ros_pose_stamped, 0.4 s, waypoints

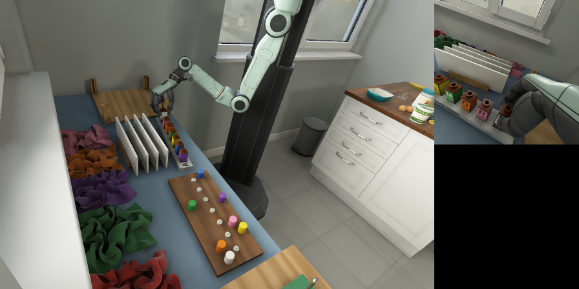R 313 -399 79, 22 21 -95, 76 -65 3, 25, tips 20 32 148, 31 77 150, 9 75 150, -13 51 68. Base. Camera 1262 152 709, -79 -20 -58, -36 92 17
pose: {position: {x: 0.3127, y: -0.3991, z: 0.0786}, orientation: {x: -0.897, y: -0.415, z: -0.145, w: 0.049}}
gripper: {position: 0.0247}
thumb: {thumb_x: 0.0201, thumb_y: 0.0322, thumb_z: 0.1482}
index: {index_x: 0.0308, index_y: 0.0766, index_z: 0.1495}
middle: {middle_x: 0.0086, middle_y: 0.0754, middle_z: 0.1499}
ring: {ring_x: -0.0134, ring_y: 0.0507, ring_z: 0.0679}
base: {forward: 0.0000, left: 0.0000, turn_left: 0.000}

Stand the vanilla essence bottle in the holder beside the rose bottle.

pose: {position: {x: 0.3117, y: -0.3986, z: 0.0692}, orientation: {x: -0.896, y: -0.418, z: -0.146, w: 0.041}}
gripper: {position: 0.0100}
thumb: {thumb_x: 0.0216, thumb_y: 0.0498, thumb_z: 0.1437}
index: {index_x: 0.0298, index_y: 0.0694, index_z: 0.1477}
middle: {middle_x: 0.0079, middle_y: 0.0654, middle_z: 0.1459}
ring: {ring_x: -0.0133, ring_y: 0.0503, ring_z: 0.0686}
